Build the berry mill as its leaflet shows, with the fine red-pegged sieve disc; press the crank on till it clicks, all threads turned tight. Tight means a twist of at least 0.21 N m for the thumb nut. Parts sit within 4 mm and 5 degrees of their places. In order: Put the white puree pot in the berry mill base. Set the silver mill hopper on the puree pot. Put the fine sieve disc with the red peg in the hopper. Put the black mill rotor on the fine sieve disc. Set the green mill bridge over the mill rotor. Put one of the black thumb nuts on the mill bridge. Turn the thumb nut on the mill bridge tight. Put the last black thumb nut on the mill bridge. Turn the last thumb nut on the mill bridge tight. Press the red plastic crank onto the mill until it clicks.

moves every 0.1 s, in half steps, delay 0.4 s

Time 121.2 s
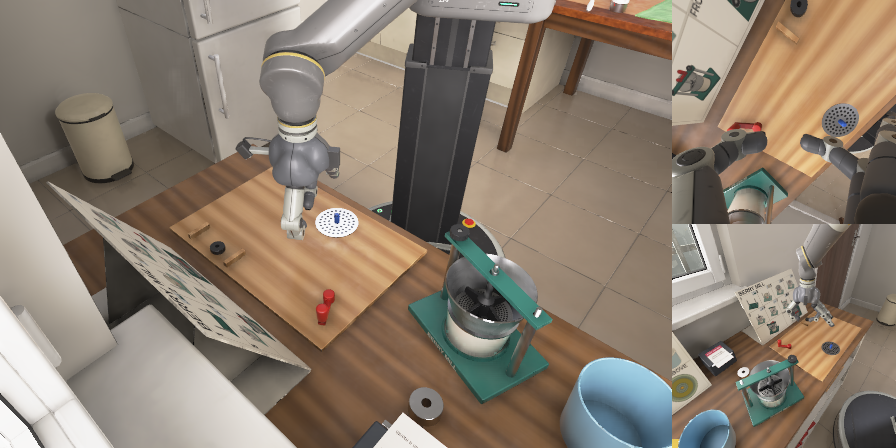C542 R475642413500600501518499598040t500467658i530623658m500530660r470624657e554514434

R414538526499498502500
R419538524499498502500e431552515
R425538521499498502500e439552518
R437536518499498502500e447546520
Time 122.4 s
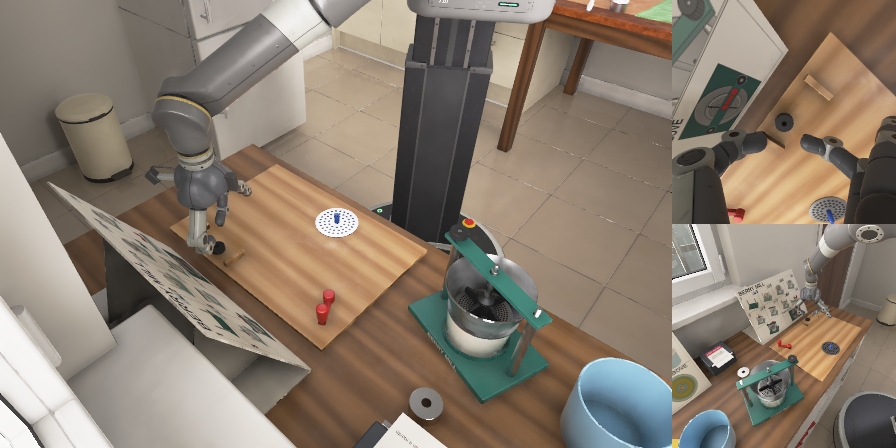C542 R436662424500600500514500599040t500467658i530623658m500530660r470624657e516539442

R498522499
R497532501499498502500
R498534499
R500532500
R501526498
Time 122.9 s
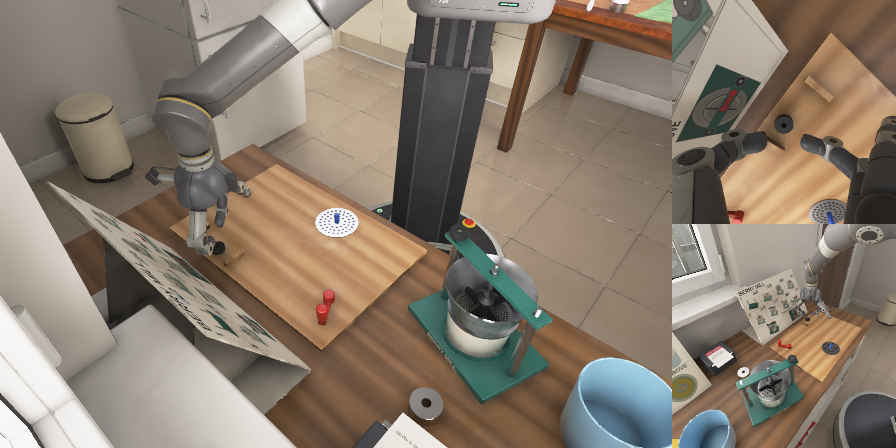C542 R436664424500600500513500599040t500467658i530623658m500530660r470624657e516541442

R500518500
R500510500
hold
R500500500
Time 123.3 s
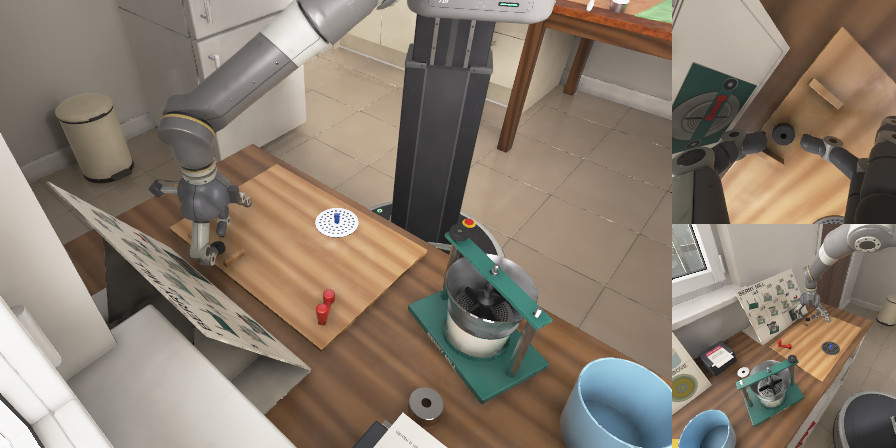C542 R435672424499600500512500599040t500467658i530623658m500530660r470624657e515546443

hold
R500500500
Rt500505500m500496500
Rm500495500
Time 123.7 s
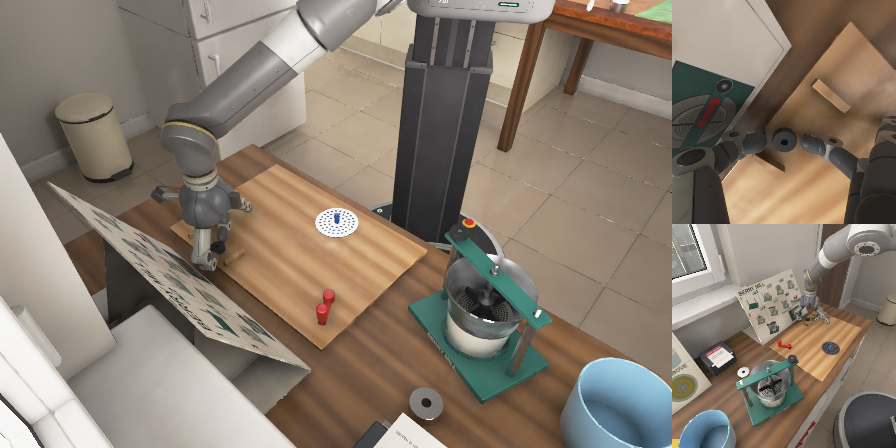C542 R435673424499600500512500599040t500467658i530623658m500530660r470624657e514547443

Rt500505500m500495500
Rt500503500m500495500
Rt500503500m500495500
Rm500495500
Rt500498500m500499500
Rt500501499i500500499m500496498r500498502
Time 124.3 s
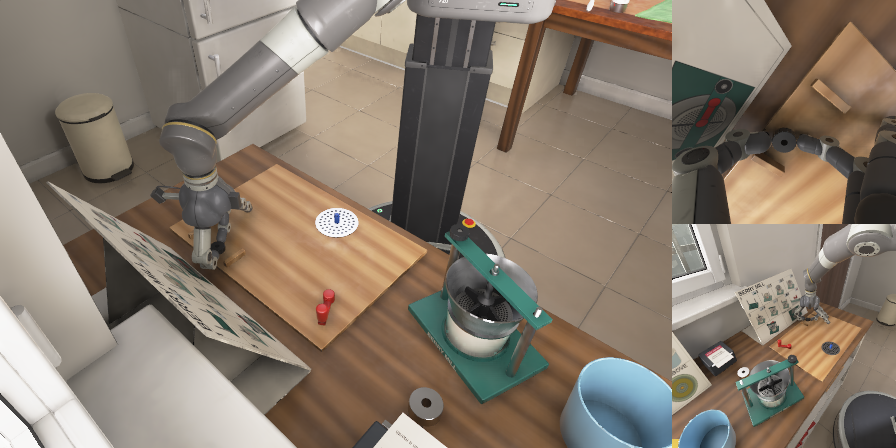C542 R435673424499600500512500599029t500472658i530623658m500524660r470624657e514547443

Rt500504497i500496503m500492495r500493506
Rt500507496i500493506m500489494
Rt500506497i500493506m500490496r500492506
R500496500t500507498i500494505m500490497r500492506
R500492500i500493505m500490496r500492506
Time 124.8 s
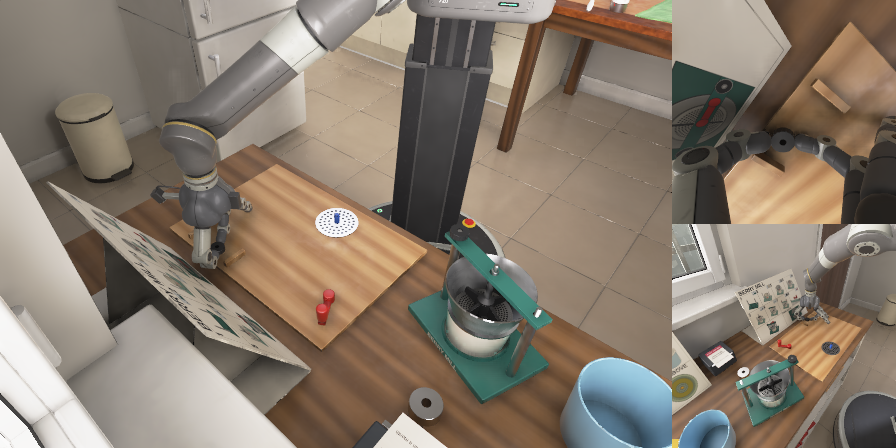C542 R435673424499600500512500599027t500472658i530621660m500522660r470624658e514547443

R500486500498494499500t500507498m500489496r500492505
R500482500498488499500i500497502r500492505
R502474501500472500500r500492505
R503468499500454500500i500501499r500492505
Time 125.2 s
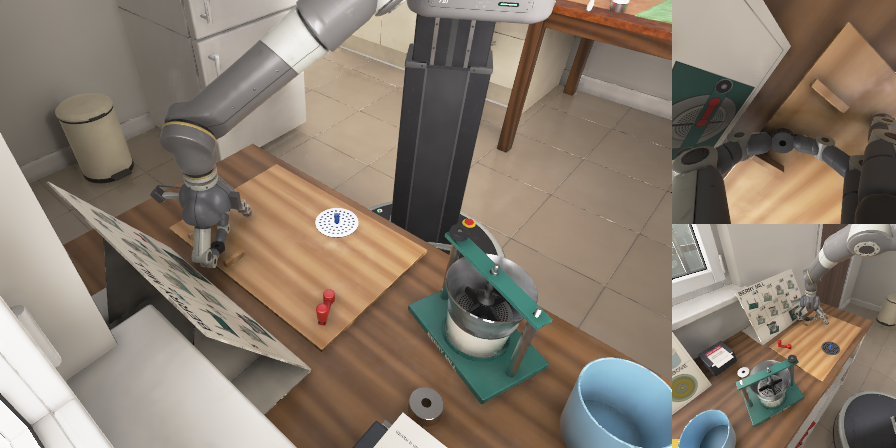C542 R435672424499600500512500599024t500474657i530612668m500521660r470613666e514546443

R504462495500444500500
R507460499503438499500
R510458496503434499500e504454501
R516458493500432500500e504454500
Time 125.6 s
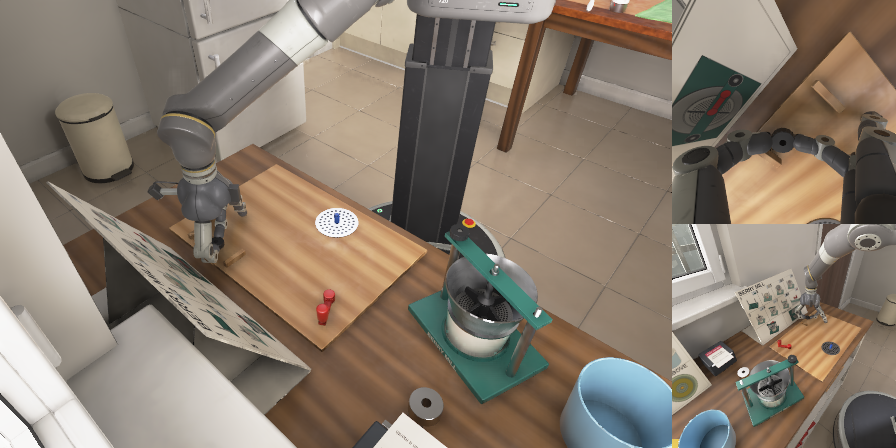C542 R435666424499600499490501600024t500474657i530606672m500521660r470603673e514540443

R519460490500434500500e506454500
R520462489501434498500e507454505
R522464489501434498500
R522466489500434500500
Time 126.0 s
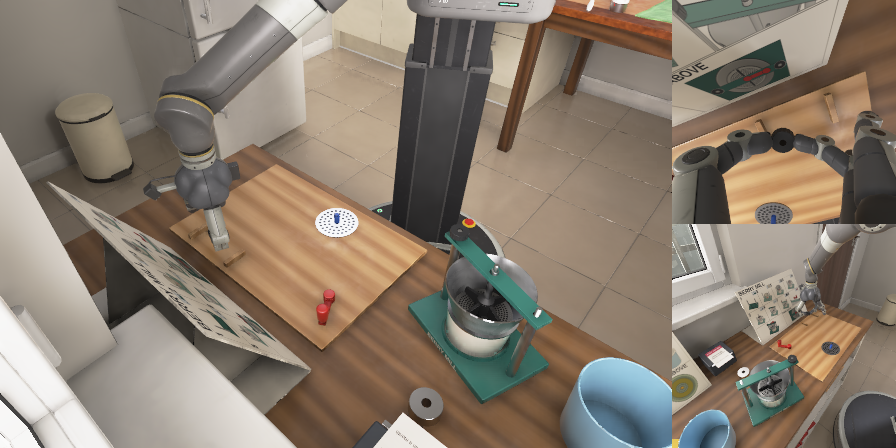C542 R437659423499600500449500586024t500474657i530603673m500521660r470600674e515529443

R525468486500434500500
R528468485501434498500
R528470485503434499500
R529472486502434501500
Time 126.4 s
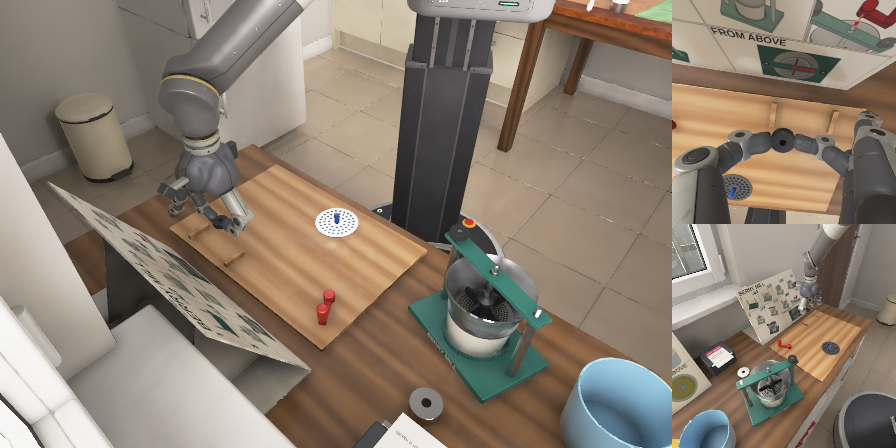C542 R442649420500600499410500543024t500474657i530603673m500521660r470600675e516519444

R533474483500434500500
R533476483501434498500
R531478482501434498500
R533478483501436498500
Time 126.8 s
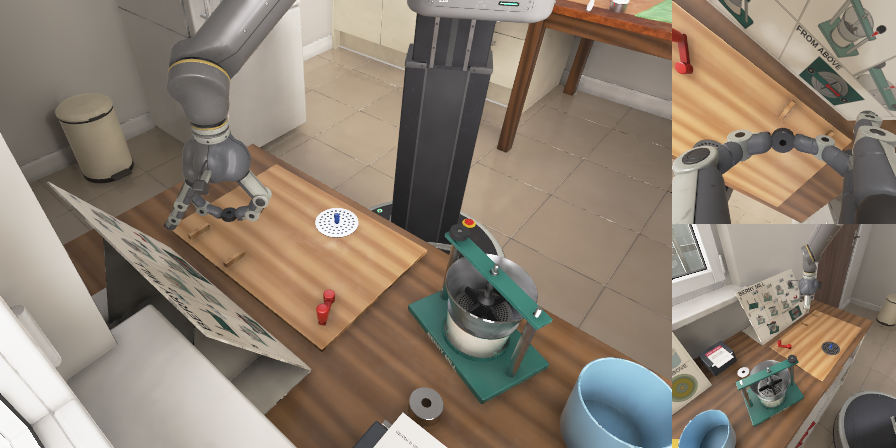C542 R449643417500600500400499493024t500474657i530603673m500521660r470600675e518509446

R535478482501436498500
R535480482500434500500
R533482481500434500500e510476506
R533482481501434498500
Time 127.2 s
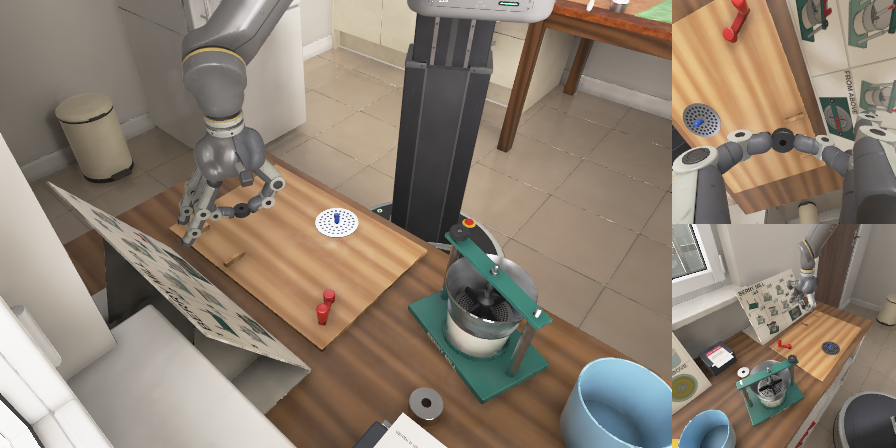C542 R456638413500600500417500444024t500474657i530603673m500521660r470600675e519501449

R536484480501434498500
R536484480500436500500
R535484482500436500500
R537486483500434500500
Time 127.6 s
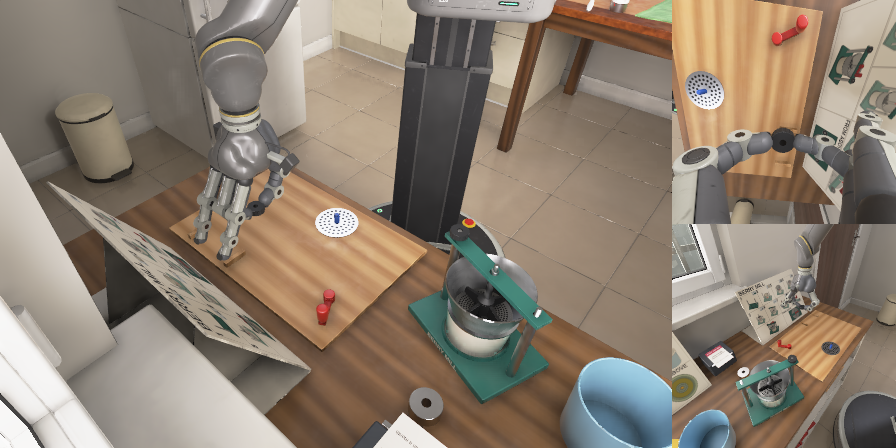C542 R464633409501600500456500410024t500474657i530603673m500521660r470600675e521496451

R536488480500434500500
R536488480500434500500
R536488480500434500500
R538488481500436500500
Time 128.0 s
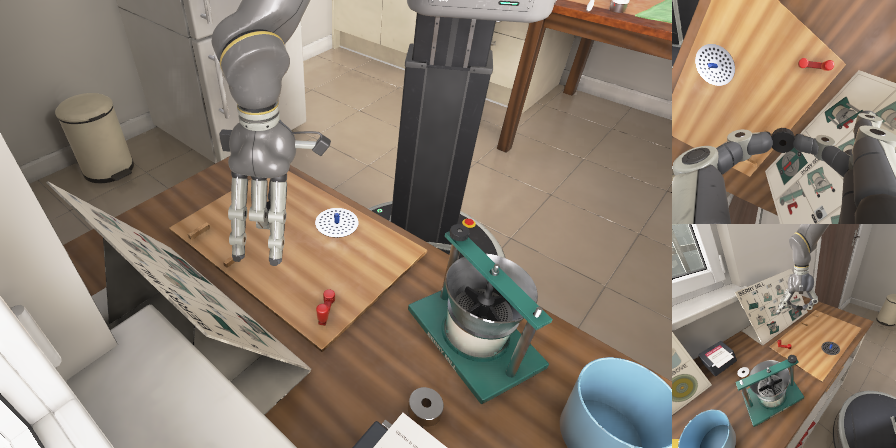C542 R471630405500600500499500400024t500474657i530603673m500521660r470600675e521491454

R538488481500436500500
R536488480500434500500
R536490480500434500500
R536492480501434498500
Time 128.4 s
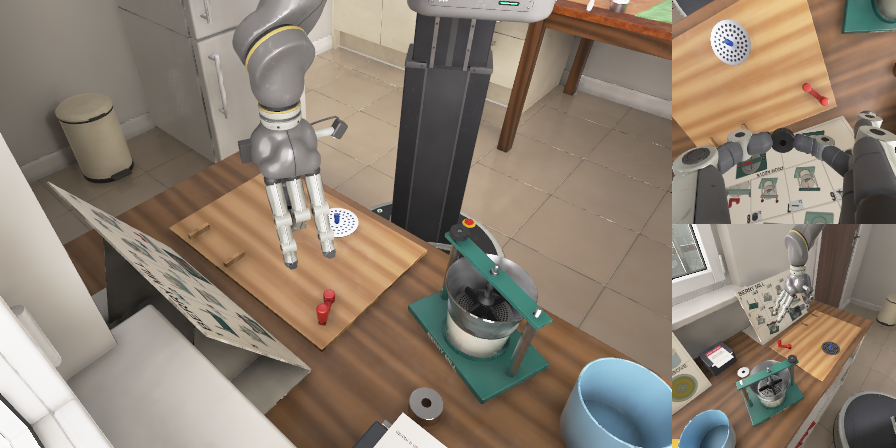C542 R479628400500600500549500413024t500474657i530603673m500521660r470600675e522488456

R538492481501434498500e506496500
R538492481500436500500e508496501
R539492479500436500500e501496503
R539492479500434500500m500488494r500499500
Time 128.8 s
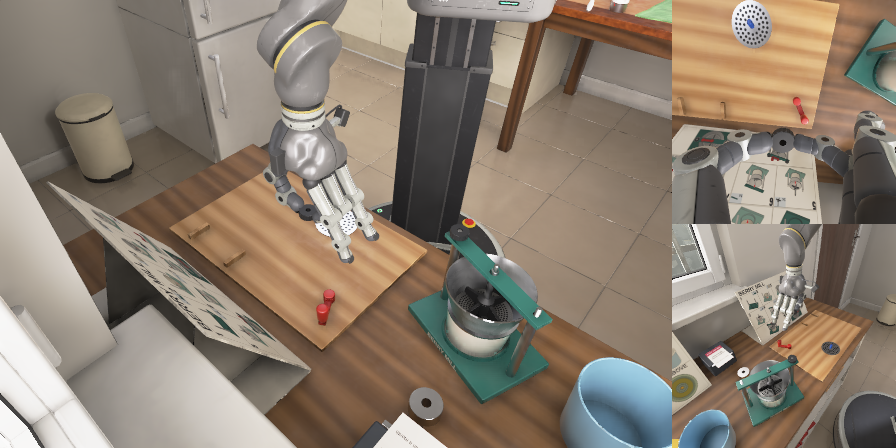C542 R488625396500600500586500449024t500474657i530603673m500521660r470600675e522486457

R536492480500434500500
R538494481500434500500
R538494481498434499500r500497501
R538494481498434499500
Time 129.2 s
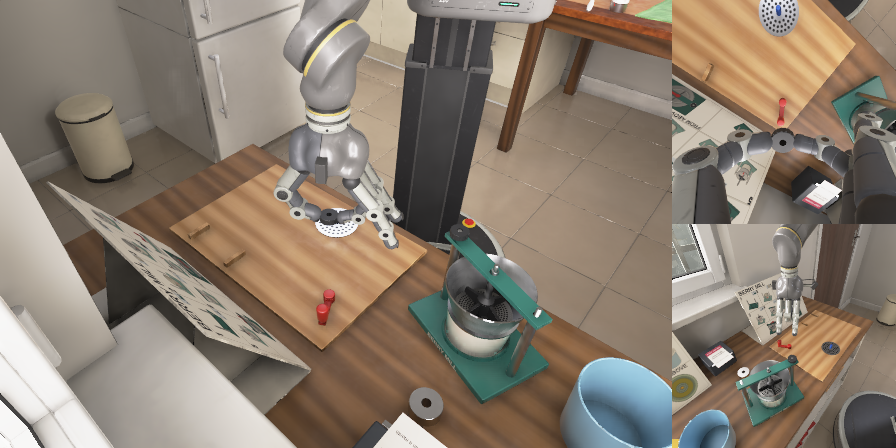C542 R496623391500600500600500498024t500474657i530603673m500521660r470600675e522485457

R539494479500436500500
R539496479500436500500r500498501
R539496479500438500500
R536496480500444500500
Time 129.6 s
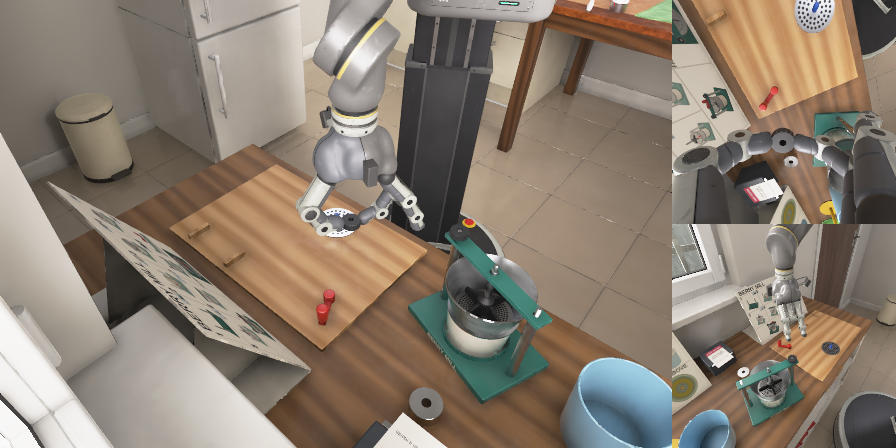C542 R505622387500600500588500548024t500474657i530603673m500521660r470597675e522486457

R538496481500466500500e495512496
R539498479
R539496479
R539496479
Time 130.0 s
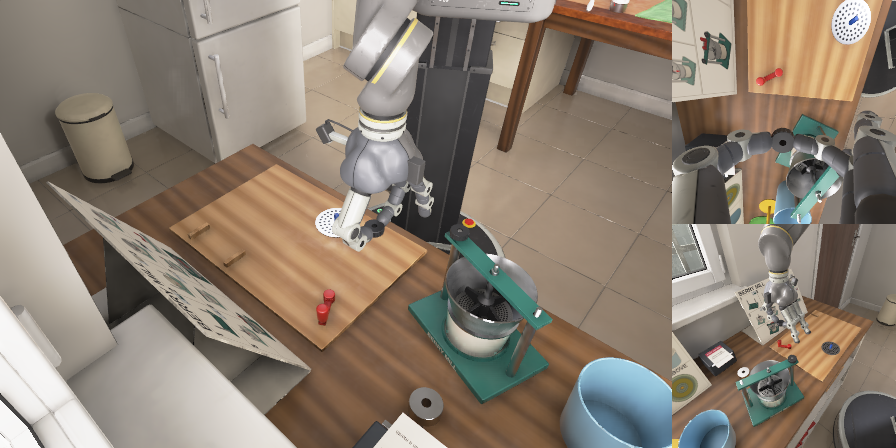C542 R514621382500600500550500586024t500474657i530603673m500521660r470595676e522487456

R539498479
R538498481
R538498481
R535498482
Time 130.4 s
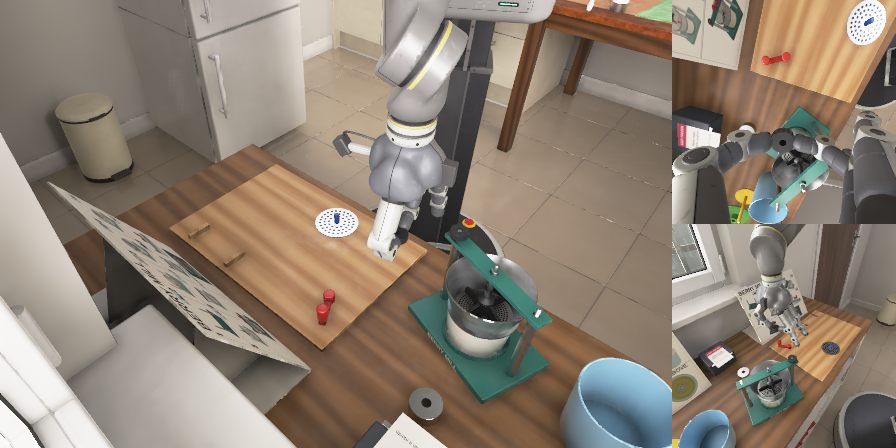C542 R522620378500600500546500589024t500474657i530603673m500521660r470595676e524489454

R522500489
hold
hold
hold
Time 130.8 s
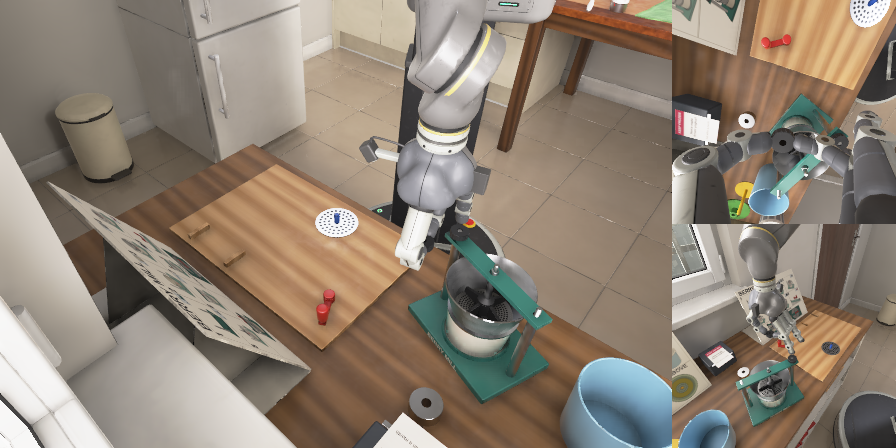C542 R531620373500600500547500589024t500474657i530603673m500521660r470595676e529490451

hold
R517500490
R533500481
R541500478500498500500
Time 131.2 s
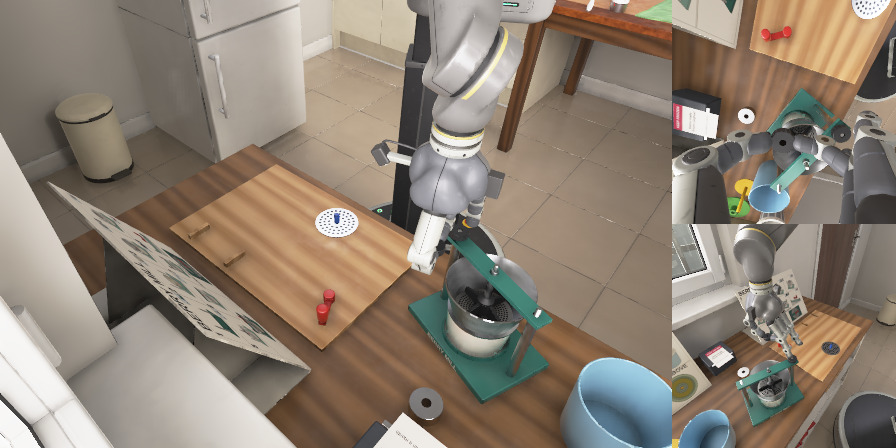C542 R532620372500600500547500589024t500474657i530603673m500521660r470595676e529490451

R538500481
R538500481
R538502481
R539502479
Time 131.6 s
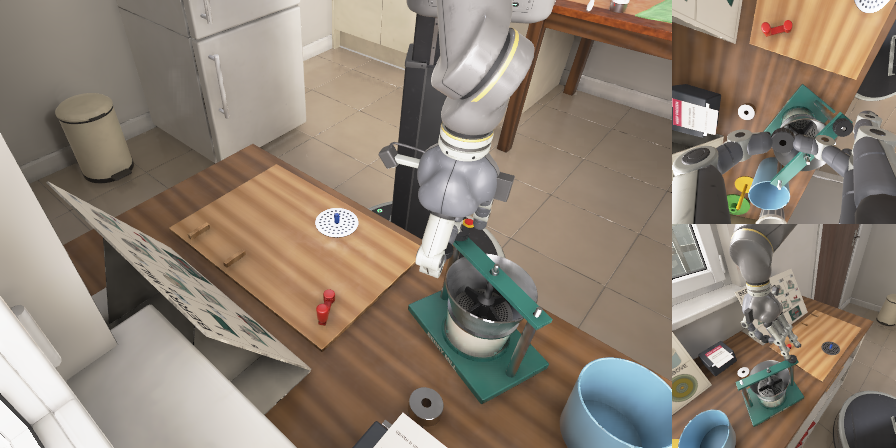C542 R537620370500600500546500589024t500474657i530603673m500521660r470595676e532492448

R539502479
R539502479
R538502481
R538504481
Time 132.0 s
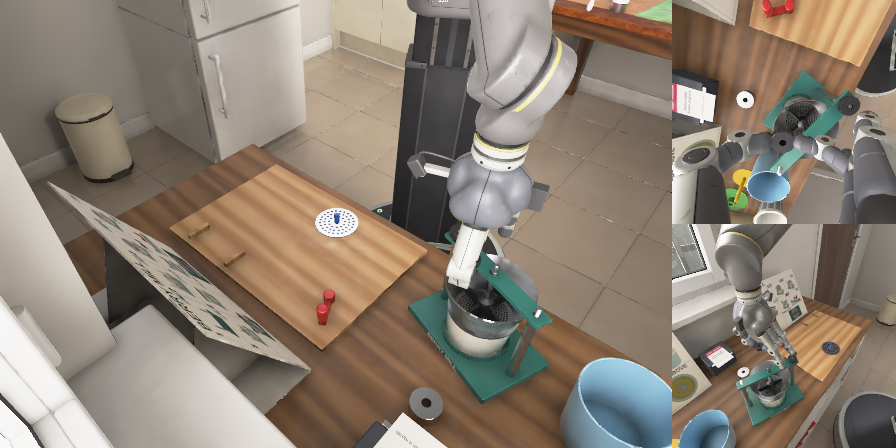C542 R545620365500600500546500589024t500474657i530603673m500521660r470595676e537494445

R538506481
R537506478
R536506480
R533508483
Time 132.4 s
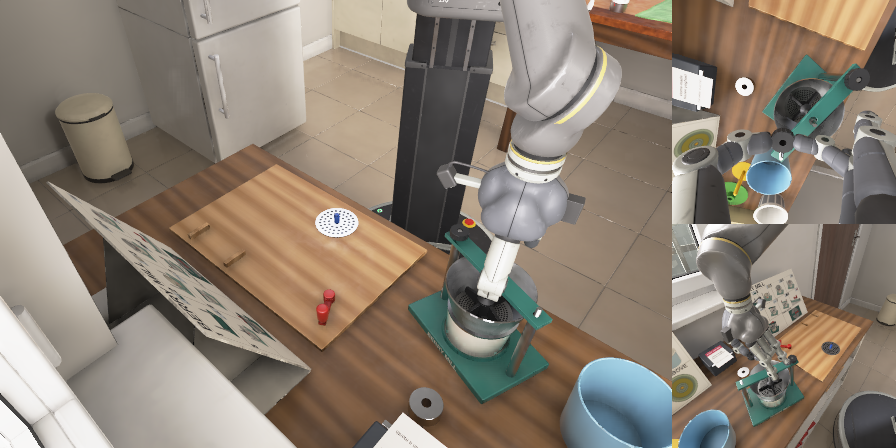C542 R554621361500600500546500589024t500474657i530603673m500521660r470595676e542498442

R529510486
R522510487
R516510492
R509508493
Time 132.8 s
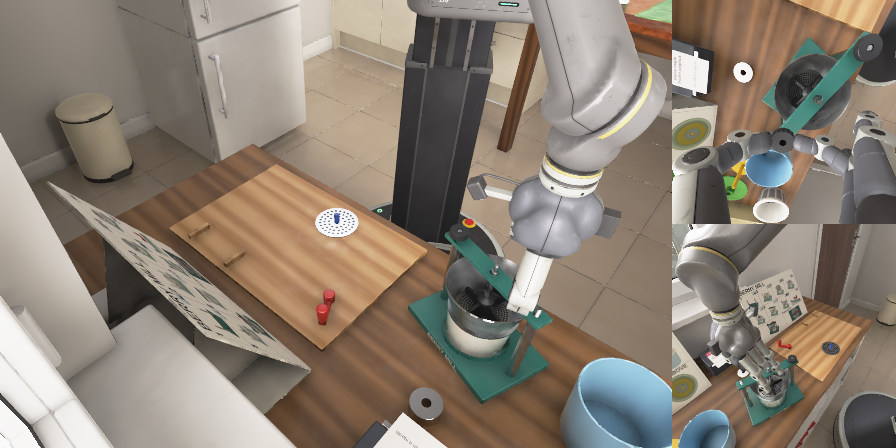C542 R563623356500600500546500589024t500474657i530603673m500521660r470595676e547502439

R505506498
R502504501
hold
R500500500
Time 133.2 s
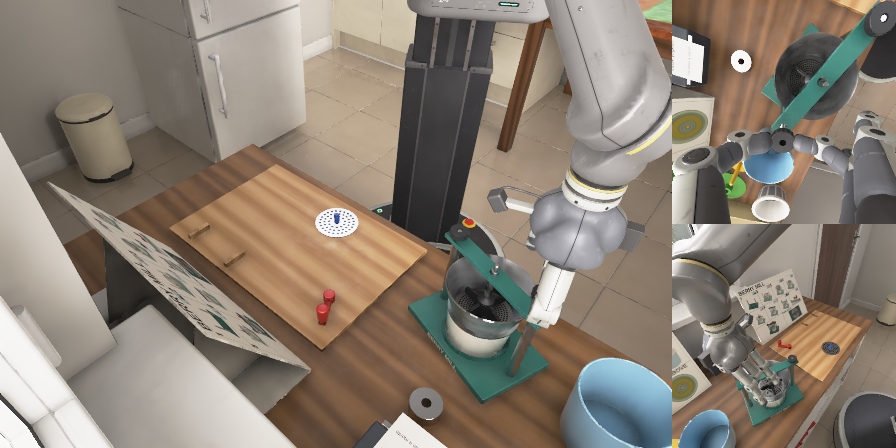C542 R567625353500600500546500589024t500474657i530603673m500521660r470595676e550506437

hold
hold
R499504502
R497508503
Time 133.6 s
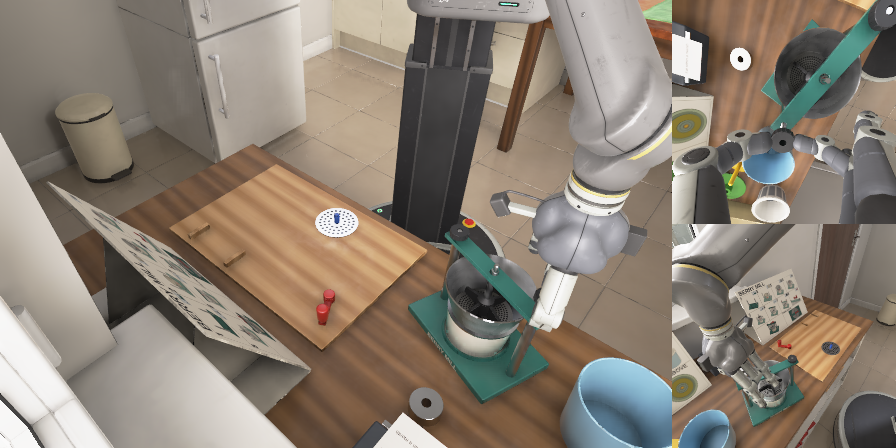C542 R567625353500600500546500589024t500474657i530603673m500521660r470595676e550506437

R497508503
R497508501
R500510500
R500510500
R500508500
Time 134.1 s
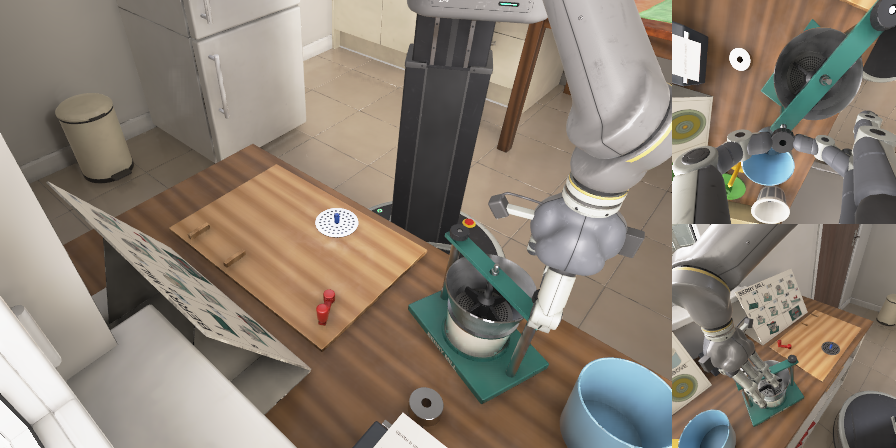C542 R567627354500600500546500589024t500474657i530603673m500521660r470595676e549506437

R500508500
R500508500
R500510500
R500508500
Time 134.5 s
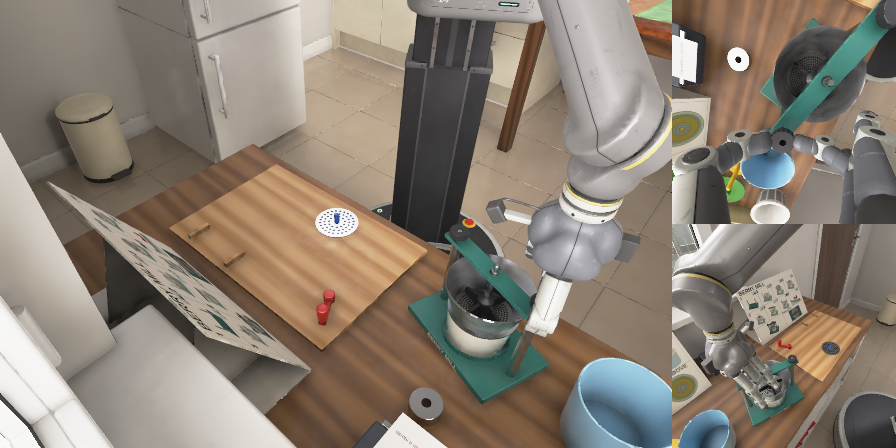C542 R567629354500600500546500589024t500474657i530603673m500521660r470595676e549508436

R500506500
R500504500
hold
hold
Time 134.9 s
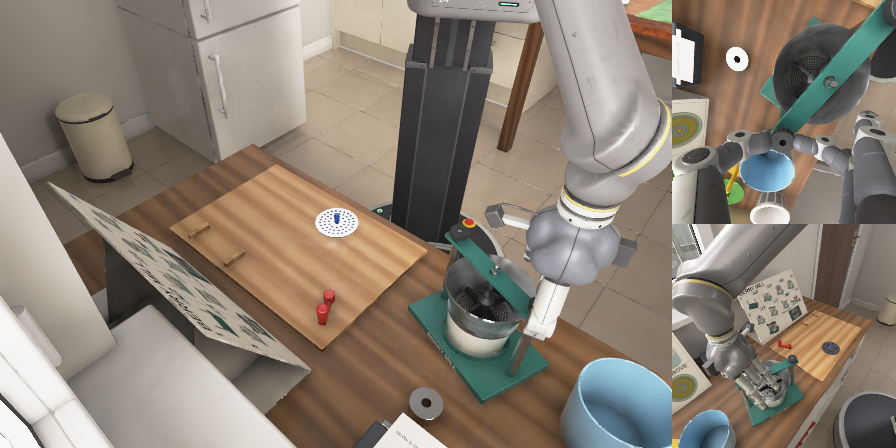C542 R567631354500600500546500589024t500474657i530603673m500521660r470595676e549509436

R500500500500516500500
R500500500500536500500
R500502500500564500500
R500502500500590500500
R500500500500602500500
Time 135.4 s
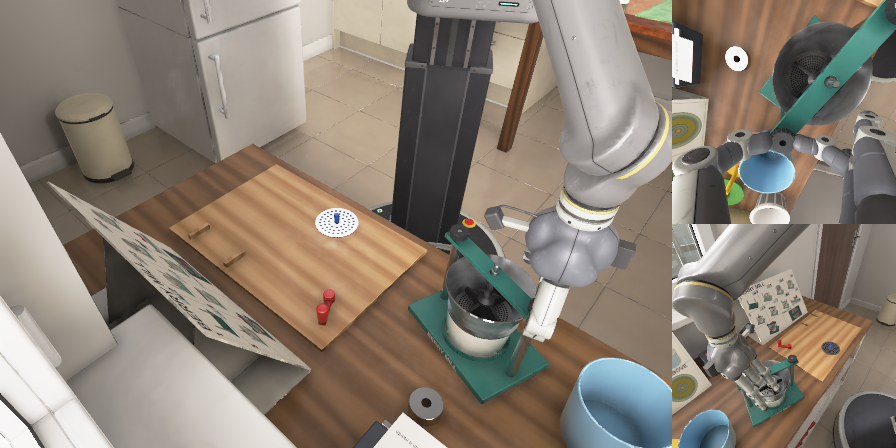C542 R567631354500600500547500588024t500474657i530603673m500521659r470595676e550509436

R500500500500606500500
R500502500500606500500
R500502500500606500500
R500500500500606500500
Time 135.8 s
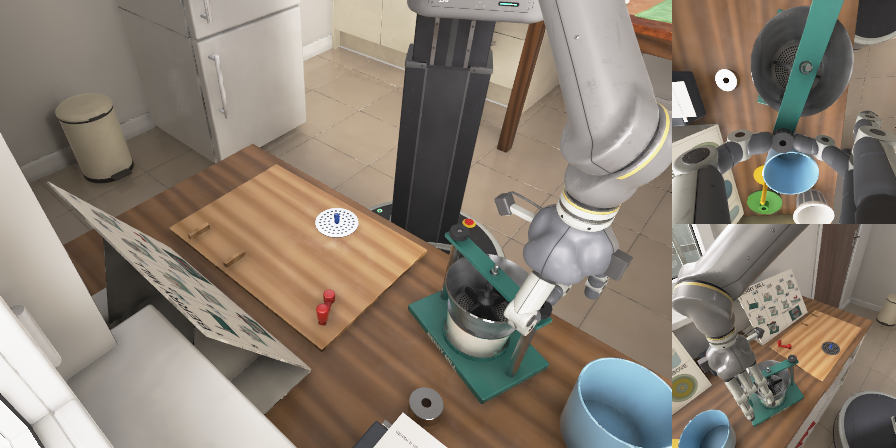C542 R567631354500600500587500550024t500474657i530603673m500521659r470595676e554508435

R498500499500606500500
R498502499500606500500
R500502500500606500500
R500500500500606500500
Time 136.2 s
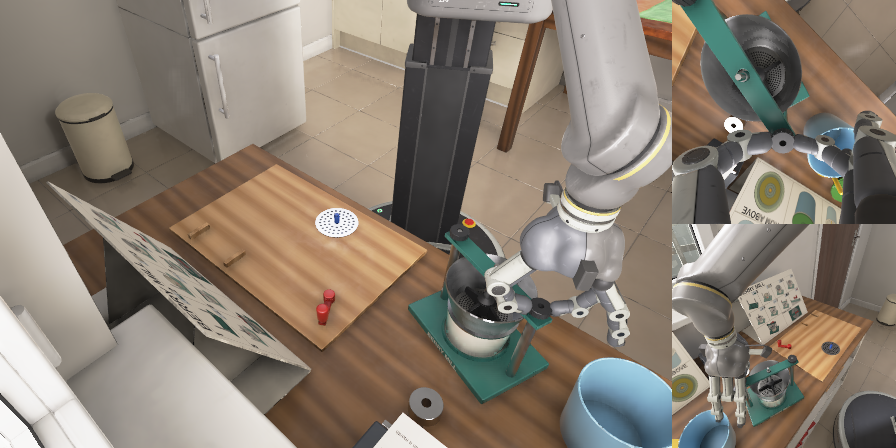C542 R567631353500600500595500470024t500474657i530603673m500521659r470595676e560507435

R497500501500606500500
R499502502498606499500
R499502502500606500500
R499500502500606500500
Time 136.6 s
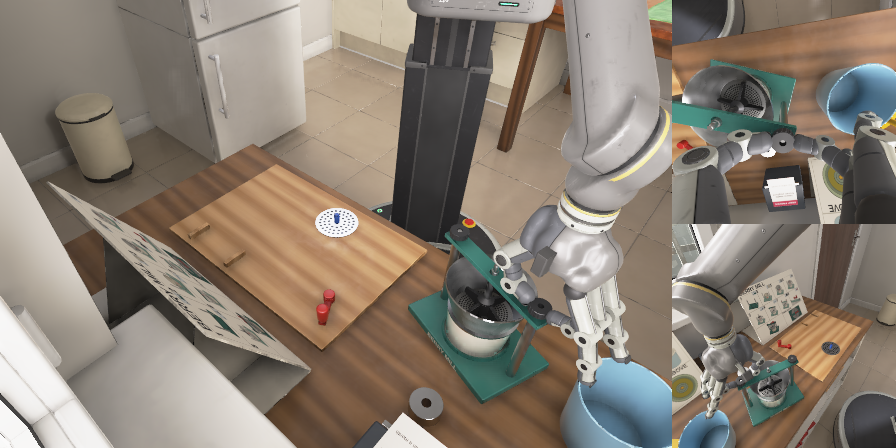C542 R567631353500600500542500409024t500474657i530603673m500521659r470595676e567508435

R500502500500606500500
R499502502500606500500
R499502502500606500500
R499502502500606500500
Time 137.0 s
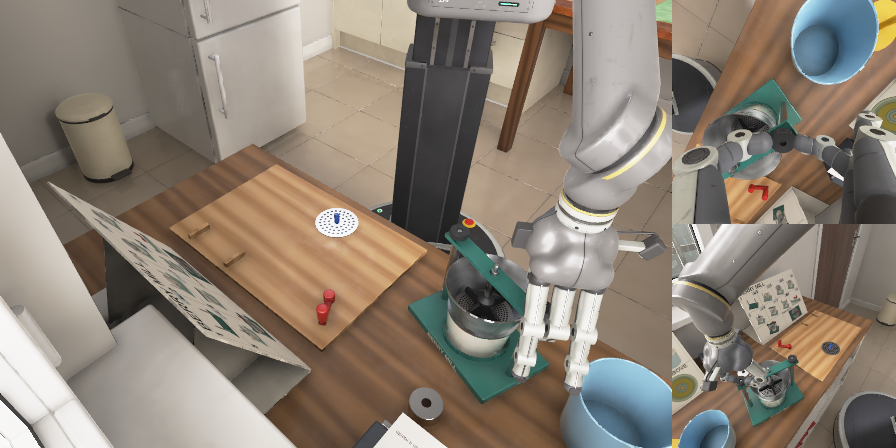C542 R567631353500600500462500408024t500474657i530603673m500521659r470595676e573508435

R499500502499606502500
R499502502499606502500
R500502500500602500500
R500500500500566500500
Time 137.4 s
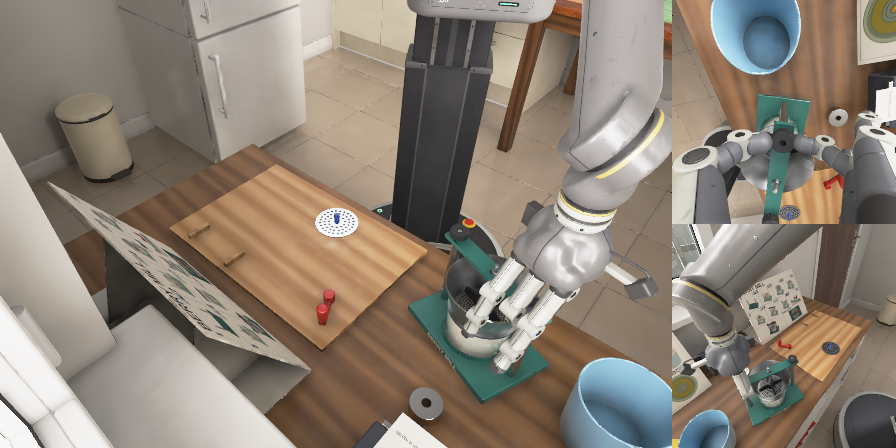C542 R566632353501600500403501476024t500474657i530603673m500521659r470595676e580510436

R500500500500522500500
hold
hold
R500500500500496500500t500504499i500503498m500493497
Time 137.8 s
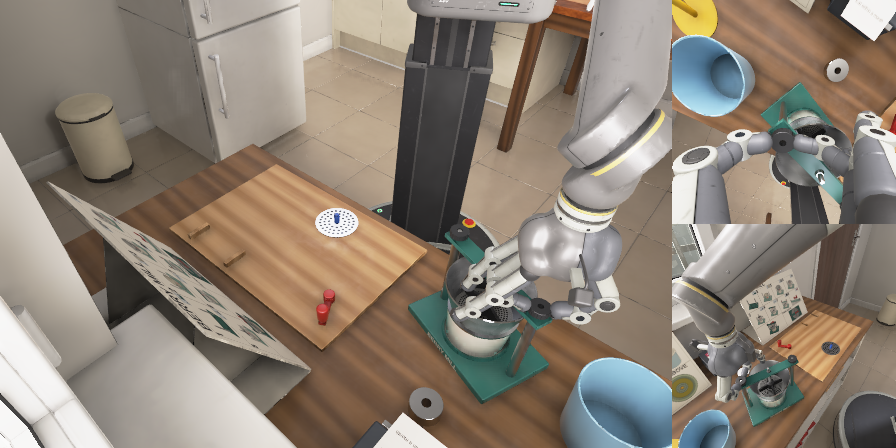C542 R566632354500600500409500541024t500474657i530603673m500521659r470595676e586512436

R500502500500492500500t500501500i500501500m500499500
R500502500500484500500t500499500m500501500
R500500500500472500500t500497500m500502500
R498502499500438500500t500496500m500503500
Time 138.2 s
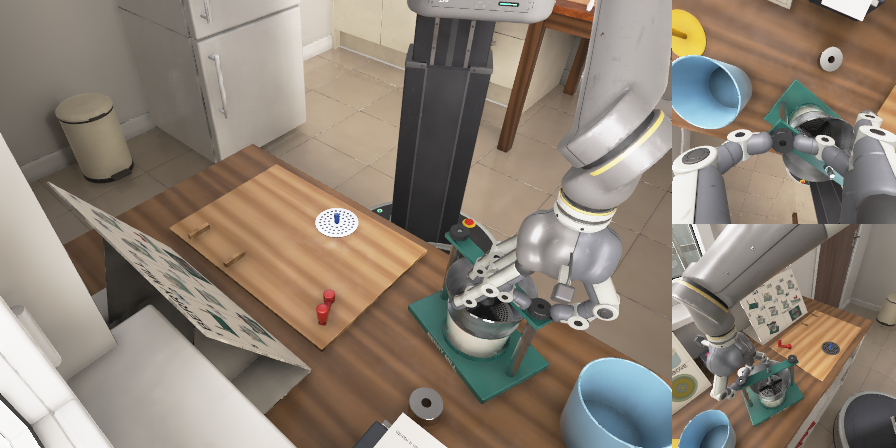C542 R566632354500600500410500544024t500474657i530603673m500521659r470595676e586512436

R498502499500408500500
R500500500500396500500t500497500i500501500m500504500r500504498e475488498
R499498502500392500500t500499500i500508495m500502500r500511494
R500498500500392500500t500501500i500512492m500502500r500517491
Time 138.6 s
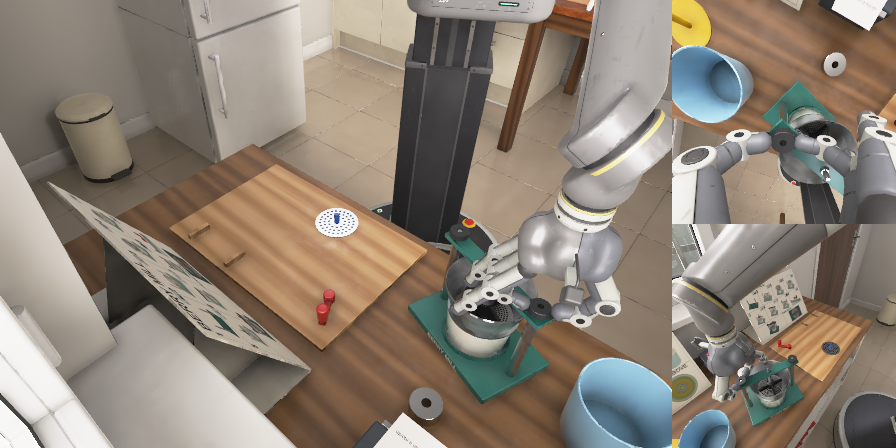C542 R566632354500600500402500518029t500471657i530603673m500524660r470595676e584511436

R500500500500394500500i500512491r500516490
R500500500500394500500i500507495r500516489
R499500502500394500500t500500501i500505496r500513490
R500498500500394500500i500505496r500510492
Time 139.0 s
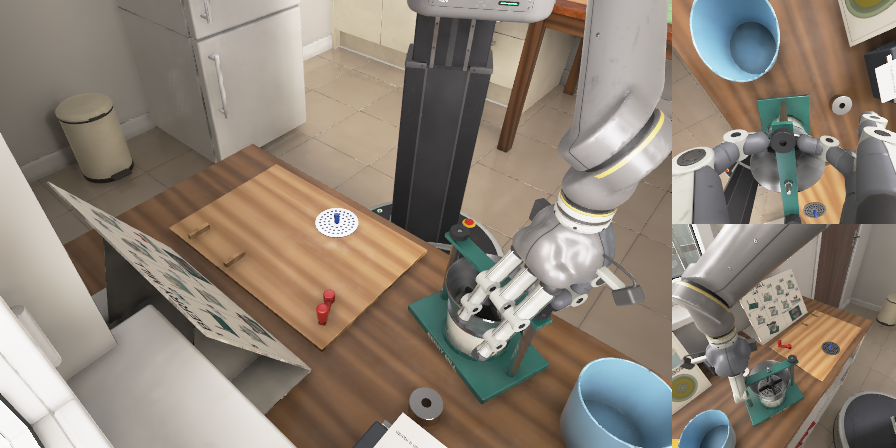C542 R566632354500600500414500448034t500469657i530607671m500527660r470601673e577509436

R500498500500394500500i500505496r500506495
R500500500502394501500i500505496
R500500500502394501500i500505496
R498500499500394500500i500505495
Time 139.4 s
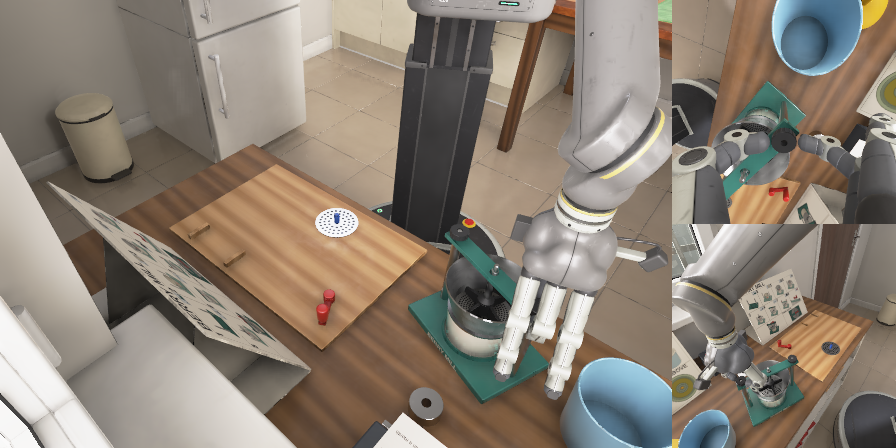C542 R566632354500600500481500402034t500470658i530615665m500527660r470620661e570507436

R498500499501394498500i500505495
R499500502500394500500i500505496
R500500500500396500500
R502500501500396500500
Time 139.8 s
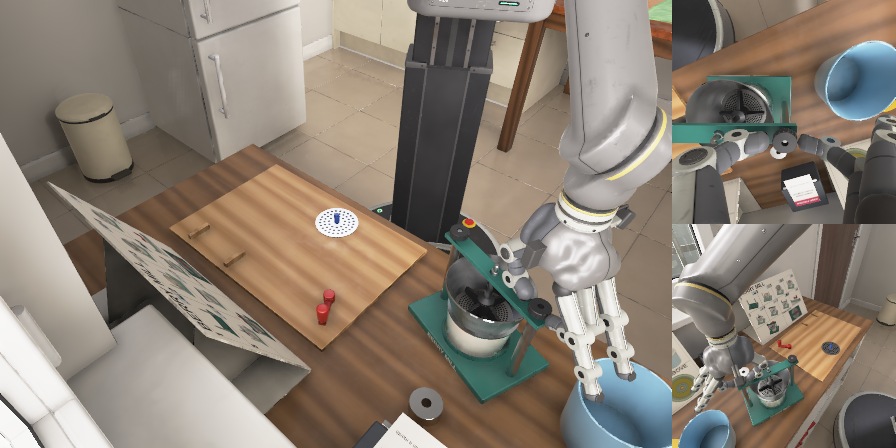C542 R566632353500600500567500426034t500470658i530620661m500527660r470625657e563507435

R500500500500394500500
R500500500500396500500
R498500499500398500500
R499500502500400500500
